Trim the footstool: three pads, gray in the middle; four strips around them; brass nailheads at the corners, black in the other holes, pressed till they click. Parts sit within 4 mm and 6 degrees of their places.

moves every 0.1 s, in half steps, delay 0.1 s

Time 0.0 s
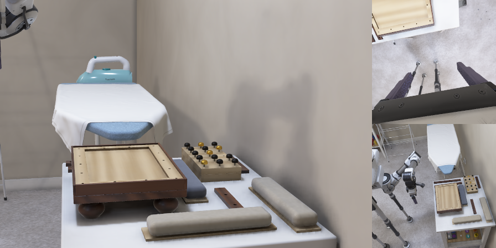C511 R415521472500600501530501405110e395491554

hold
B504501499
B514505498
B528509496
B542513494
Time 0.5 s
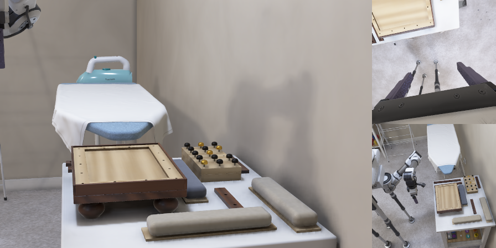C511 R419520474500600501529501404110e401491557

B552516492
B557518492
B558518492
B555517492
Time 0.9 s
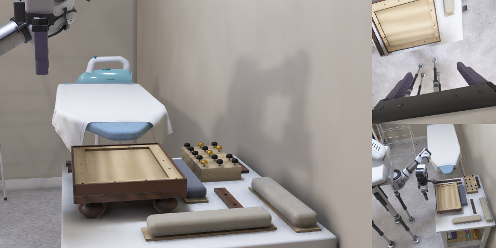C511 R439521485500600501527501404110e422491567

B548515493
B537512494
B525508496
B511504498
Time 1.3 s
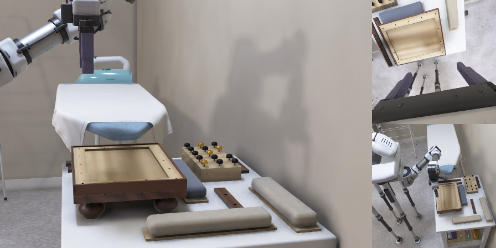C511 R454521492500600501525501403110e439491575

hold
hold
hold
hold
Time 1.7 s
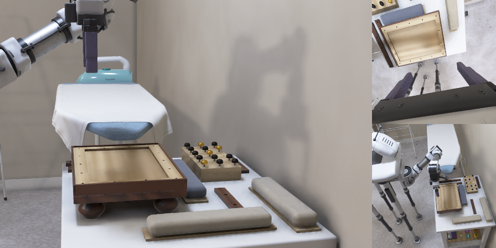C511 R454520492500600501525501403110e439491575

hold
hold
hold
R500508500e500508500
R500524500e500524500
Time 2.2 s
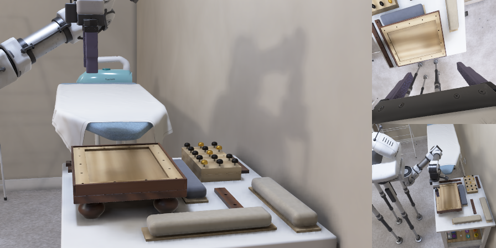C511 R454521492500600501525501403110e439492575

R500542500e500540500
R500550500e500548502
R500554500e502550502
R500548500e502546502
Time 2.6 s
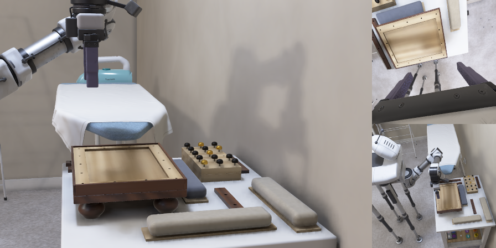C511 R454530492500600501525501403110e439502575

R500540500e500540500
R500526500e498534498
hold
R500502500
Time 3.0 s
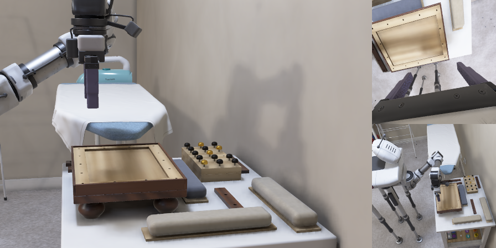C511 R454537492500600501525501403110e439508575

hold
R500502500
hold
R504504496500500500460
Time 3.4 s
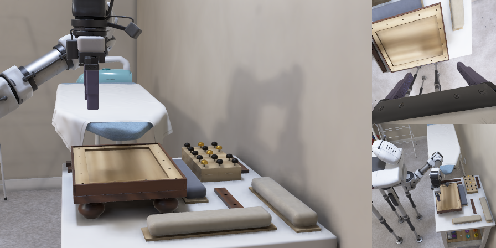C511 R454537492500600501525501403110e439508575

R519516490500500500460
R536532480500500500460
R556544468
R569552457500500500465
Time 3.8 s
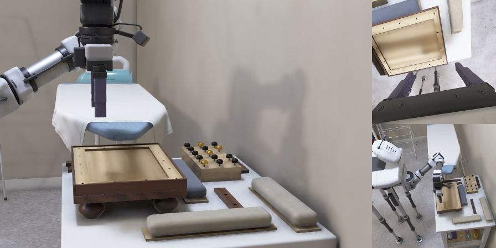C511 R461543488500600501525501403087e443511571

R575560456
R575564456
R575566456500498498500
R575568456
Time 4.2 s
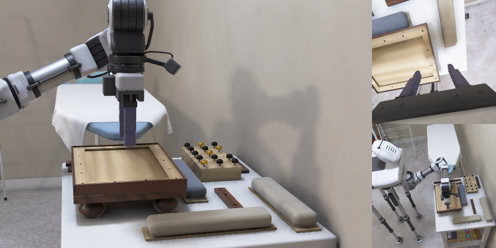C511 R477556479499600501526502403067e452517562

R575570456
R573568458
R571564459
R562558464
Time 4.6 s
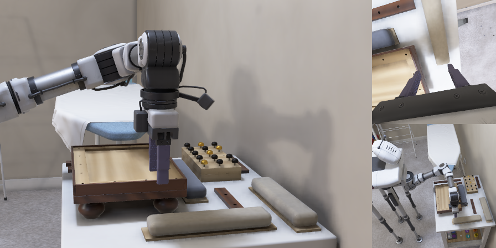C511 R493570470499600502526502403067e458524551

R539548478
R517536490
R506520497
hold
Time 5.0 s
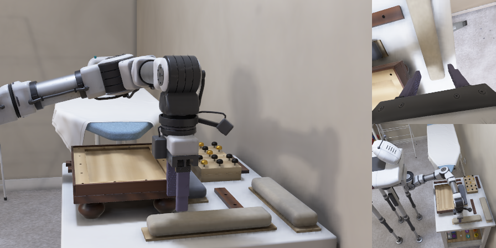C511 R498578467500600501526501403067e461529547

hold
hold
hold
R500514500
R498530500
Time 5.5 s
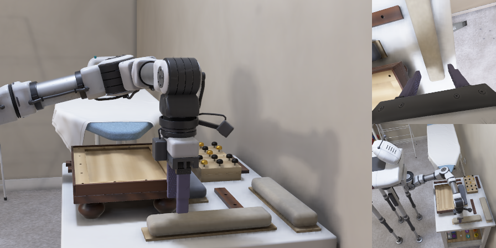C511 R498579467500600501526501403067e461529547

R500538500
R500536500
R500530502
R500522500
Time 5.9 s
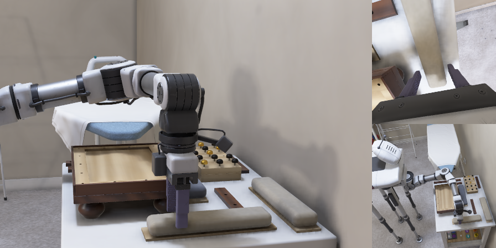C511 R498587467500600501526501403067e461533548

R500514500
R500508500
hold
hold
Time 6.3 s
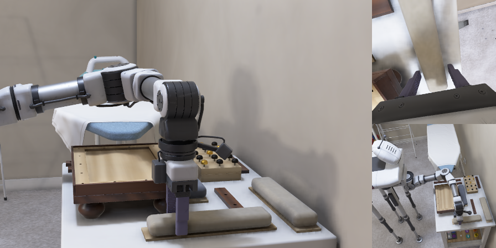C511 R498589467500600501526501403067e461533548

R500500500500498502460
R500500500500498502460
R500500500500500500460
R500500500500502500460
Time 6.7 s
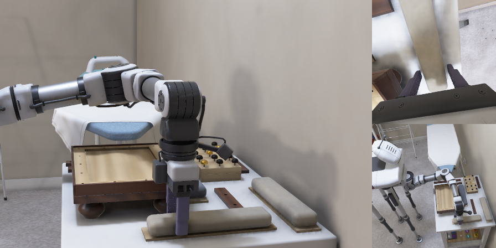C511 R498589467499600501527501404051e461534548

R500500500500500500460
R500500500500500500490
R500500500500500500490
R500500500500500500490
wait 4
R500480500
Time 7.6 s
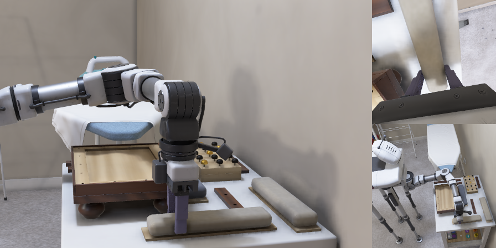C511 R498589467499600501526501403050e461534548

R500458500
R498440502500498498500
R494434503500494500500
R485430512500482500500
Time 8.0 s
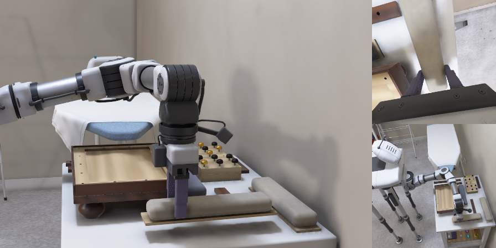C511 R498578467500600501528501404050e460528548

R474430521500472500500
R467436527500464500500
R465446528500462500500
R465458528500460500500
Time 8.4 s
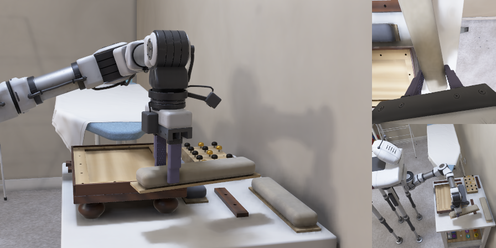C511 R491564472500600501551501414050e456520553

R465468528500460500500
R465478528500460500500
R465486528500460500500
R463492528500460500500
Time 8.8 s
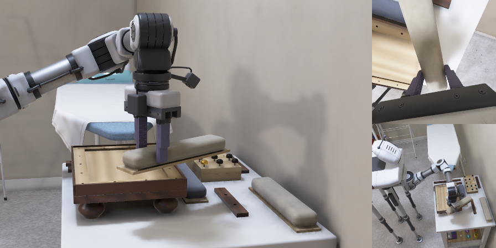C511 R484559478500600500574500433050e451514561

R465498528500462500500e486508533
R465502528500462502500e488514533
R465506528500460502500e482500532
R465506528500460500500
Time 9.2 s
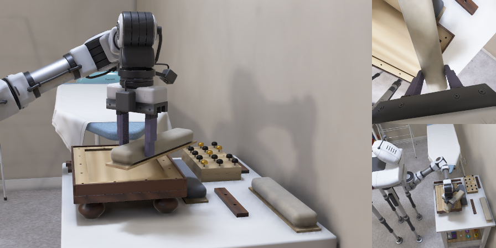C511 R476560484500600500590500457050e447515568

R465508526500460500500
R465510528502460500500e484510533
R465510528502460500500e488520533
R465510528500460500500e480508532
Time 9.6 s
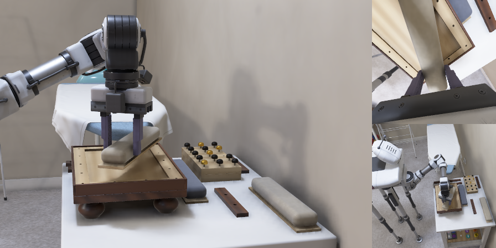C511 R468562490500600501599500486050e443516575

R463510528500460500500
R463510528500462500500e474498531
R467510527500462502500e487520529
R474508521500468502500e491520523
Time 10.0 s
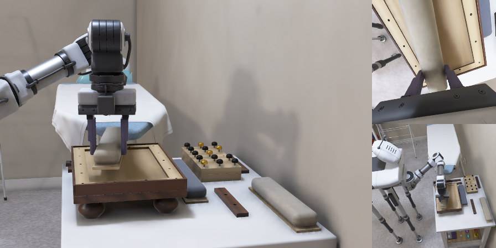C511 R460564496500600500599500515050e438517582

R480506516502478500500e491506513
R489502509502488500500e491496507
hold
hold
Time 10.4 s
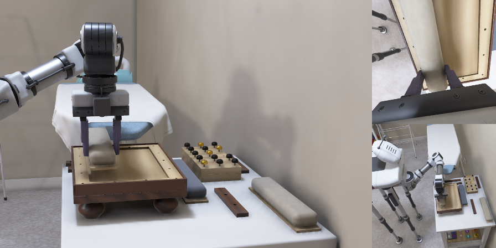C511 R458565498500600501597500526050e437517584

R500500500
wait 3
R498510500498500500500
R498520498
R500526500
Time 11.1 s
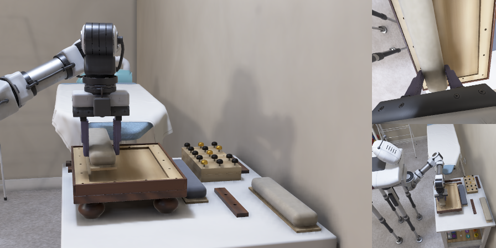C511 R457566498500600500597500526050e437518585

R500524500
R500520500
R500516500
R500512500
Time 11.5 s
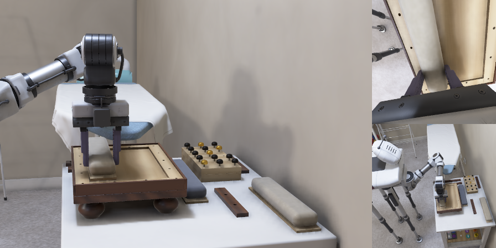C511 R457571498500600500597500526050e437520585

R500508500500500500510
R500504500498500500504
hold
hold
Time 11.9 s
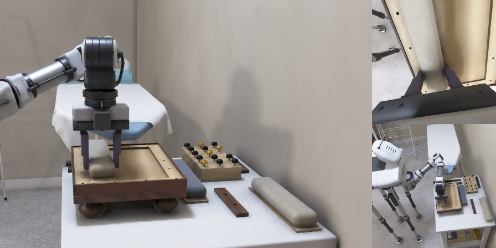C511 R457572498500600500597500526050e437520585

hold
hold
R500500500500500500500
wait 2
R500484500
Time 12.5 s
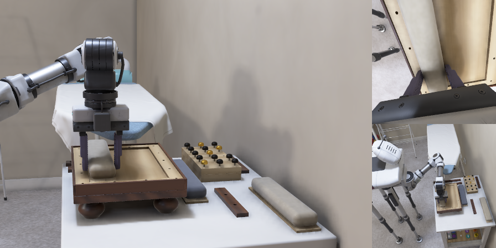C511 R457572498500600500597500526055e437521586

R500468500
R500462500
R502466502500500500506
R519476510
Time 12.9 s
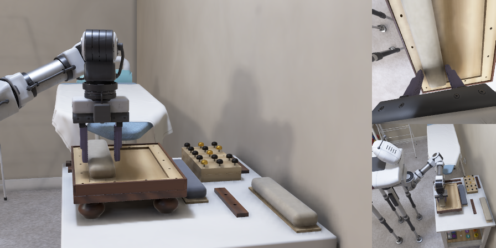C511 R457566498500600500597500526055e436518585

R538486520
R563496535
R579504547
R589512550
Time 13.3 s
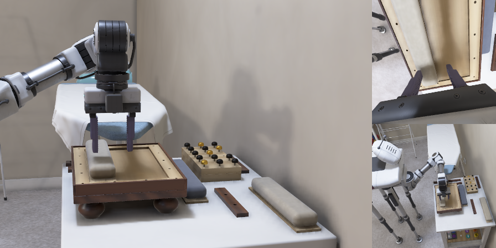C511 R467564504500600500597500526061e436520587

R589516550502500498500
R589518550
R589520550
R589522550502498500500
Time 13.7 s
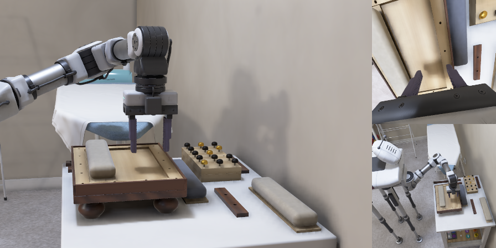C511 R486567515500600500597500525061e437525588

R585522547
R570518540
R551516528
R529508515
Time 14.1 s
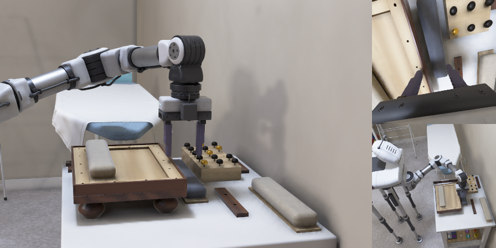C511 R502571524499600501596501526061e440528586

hold
hold
hold
hold
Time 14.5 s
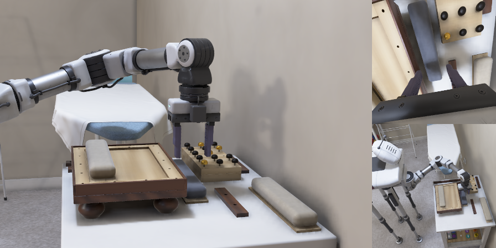C511 R505572525500600501596500526061e440528585

hold
hold
hold
R498500498
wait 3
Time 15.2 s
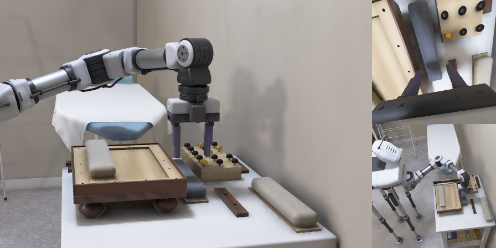C511 R504572525500600501596500526061e440528585

R501508492497502510500
R500518486494504519500
R498532482493502523500e525516477
R498544482496500522500e523506474
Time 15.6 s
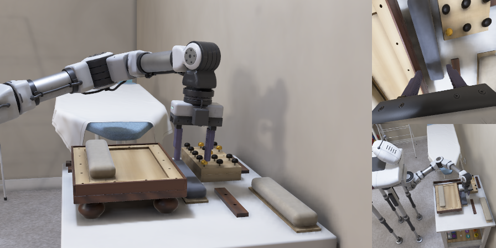C511 R504575523489599498596512525061e444530582

R499548488497500514500e514508485
R500546496
R500538500
R500526500
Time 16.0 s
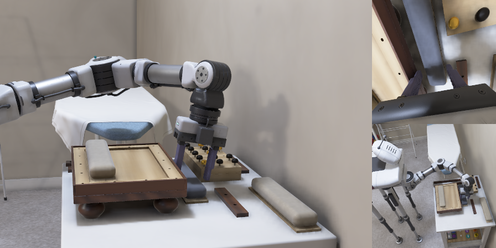C511 R504585521482598496595518524061e446533581

R502516500
R504508502
R512502503502500498500
R516500504503500492500
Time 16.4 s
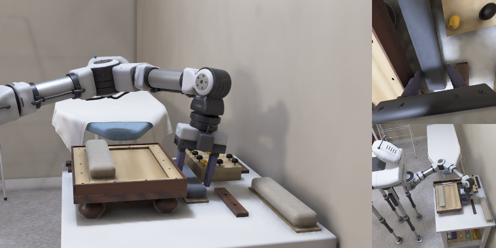C511 R505587522483598497595517525061e446534580

R510500501503500486500
R502500500504500480500
R498504500504500480500
R496510500504500482500
